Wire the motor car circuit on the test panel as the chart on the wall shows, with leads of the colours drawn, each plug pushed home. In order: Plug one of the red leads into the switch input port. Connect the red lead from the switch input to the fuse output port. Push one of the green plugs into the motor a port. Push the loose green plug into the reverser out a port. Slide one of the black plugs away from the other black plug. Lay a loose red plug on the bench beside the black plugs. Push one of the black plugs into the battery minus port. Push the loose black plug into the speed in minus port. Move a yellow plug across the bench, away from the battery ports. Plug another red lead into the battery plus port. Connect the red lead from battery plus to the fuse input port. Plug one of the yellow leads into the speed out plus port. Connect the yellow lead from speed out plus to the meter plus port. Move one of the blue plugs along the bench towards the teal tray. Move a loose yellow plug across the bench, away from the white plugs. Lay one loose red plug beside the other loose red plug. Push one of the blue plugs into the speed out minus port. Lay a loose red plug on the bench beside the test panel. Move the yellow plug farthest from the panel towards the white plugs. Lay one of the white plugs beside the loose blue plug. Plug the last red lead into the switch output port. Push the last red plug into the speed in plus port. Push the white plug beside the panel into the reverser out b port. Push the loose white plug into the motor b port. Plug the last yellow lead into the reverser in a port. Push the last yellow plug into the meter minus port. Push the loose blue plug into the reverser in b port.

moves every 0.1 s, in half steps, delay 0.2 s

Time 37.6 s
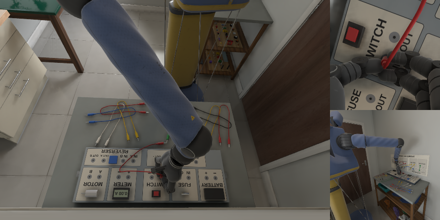C559 R514689281480597485470509595000t500487658i515512661m485500656e464542353

R507454507t500488501i500511499m500519502
R509450509t500481501i500518500m500522503
R513442510t500481503i500518502m500527505
R517436512t500489502i500511502m500519504e498466500
R517436512t500496500
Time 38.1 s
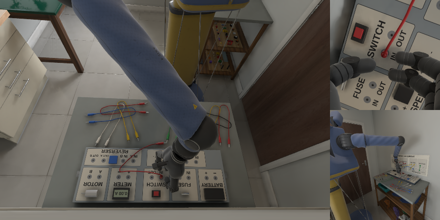C559 R516678283481597485471509595031t500470659i515528661m485520658e460537354

R517436512t500499500i500501500
R515440512
R513448512m500501500
R509468507
hold
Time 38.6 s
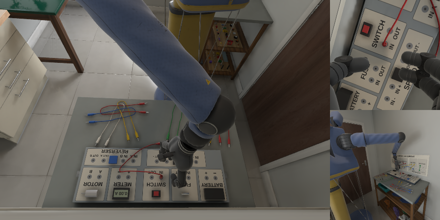C559 R519661286481597484471510595050t500463660i515535662m485535662e458527355

hold
hold
hold
R491496525500506500500t500509498i500492498m500492498
R482494548498514498500t500512498i500489498m500488498
